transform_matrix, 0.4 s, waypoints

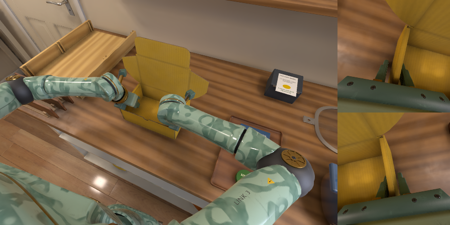R 507 -184 24, 43 -4 -90, -9 -100 0, 23. L 534 39 23, 43 -4 -90, -8 -100 1, 30. Base. Camera 144 -269 605, 55 20 -81, 32 -95 -3
right matrix: 0.899 -0.094 0.427 0.507 -0.086 -0.996 -0.037 -0.184 0.429 -0.003 -0.903 0.024; gripper: 0.023
left matrix: 0.898 -0.078 0.433 0.534 -0.068 -0.997 -0.039 0.039 0.435 0.005 -0.901 0.023; gripper: 0.030
base: 0.000 0.000 0.000

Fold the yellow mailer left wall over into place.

right matrix: 0.886 -0.094 0.453 0.493 -0.083 -0.996 -0.044 -0.176 0.455 0.001 -0.890 0.068; gripper: 0.056
left matrix: 0.888 -0.076 0.454 0.519 -0.067 -0.997 -0.036 0.032 0.455 0.002 -0.890 0.065; gripper: 0.056
